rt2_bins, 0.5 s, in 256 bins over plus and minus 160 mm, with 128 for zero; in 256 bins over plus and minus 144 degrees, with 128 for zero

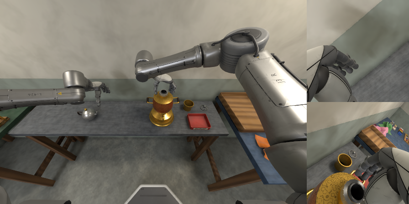R 640 -59 257, -1 0 -100, 22 -98 0, 76, tips 11 5 134, 25 96 135, 6 98 136, -11 99 132. L 637 320 203, 0 0 -100, -99 10 0, 104, tips 9 10 133, 25 -112 134, 7 -113 136, -11 -113 131. Base. Head 0 46. Camera 137 2 682, 69 0 -72, 0 -100 0

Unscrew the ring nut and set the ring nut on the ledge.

0 128 128 125 128 128 128 105 128 132 128 128 125 128 128 125 128 128 125 128 128 128 128 128 128 128 0 128 128 128 128 128 128 128 128 128 128 128 128 128 128 128 128 128
